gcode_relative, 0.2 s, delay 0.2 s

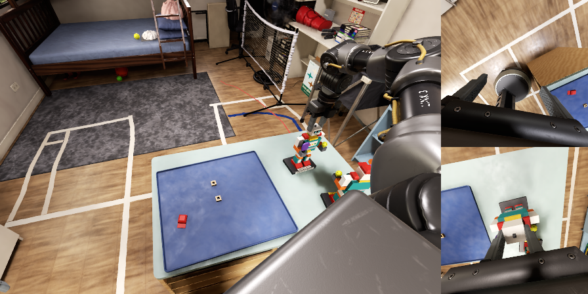R 431 -718 242, 0 0 -100, -27 -96 0, 39. L 399 320 299, 0 -1 -100, 48 -88 1, 110. Base. Camera 117 -45 779, 58 -39 -72, -56 -83 0

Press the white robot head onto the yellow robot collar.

T1 G91 G1 X-0.8 Y-0.3 Z-2.6 A0.0 B0.0 C0.0 S0.0
